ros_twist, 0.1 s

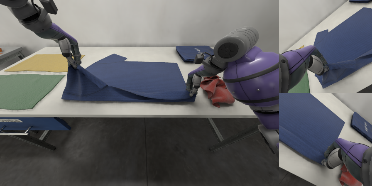R 501 -236 852, -33 1 -94, 94 -3 -33, 2, tips 17 41 123, 20 58 125, 4 58 124, -12 54 122. L 540 251 972, -21 1 -98, -98 3 21, 0, tips 15 -44 122, 18 -59 125, 5 -55 124, -12 -51 122. Base. Head 0 46. Camera 205 -1 1159, 70 0 -72, 0 -100 0

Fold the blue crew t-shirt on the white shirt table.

right_twist: {linear: {x: -0.066, y: -0.003, z: -0.002}, angular: {x: 0.00, y: 0.00, z: 0.00}}
right_gripper: {position: 0.000}
right_thumb: {thumb_x: 0.000, thumb_y: 0.000, thumb_z: 0.000}
right_index: {index_x: 0.000, index_y: 0.000, index_z: 0.000}
right_middle: {middle_x: 0.000, middle_y: 0.000, middle_z: 0.000}
right_ring: {ring_x: 0.000, ring_y: 0.000, ring_z: 0.000}
left_twist: {linear: {x: -0.071, y: 0.003, z: -0.003}, angular: {x: 0.00, y: 0.00, z: 0.00}}
left_gripper: {position: 0.000}
left_thumb: {thumb_x: 0.000, thumb_y: 0.000, thumb_z: 0.000}
left_index: {index_x: 0.000, index_y: 0.000, index_z: 0.000}
left_middle: {middle_x: 0.000, middle_y: 0.000, middle_z: 0.000}
left_ring: {ring_x: 0.000, ring_y: 0.000, ring_z: 0.000}
cmd_vel: {linear: {x: 0.066, y: 0.000}, angular: {z: 0.00}}
head: {pan: 0.00, tilt: 0.00}
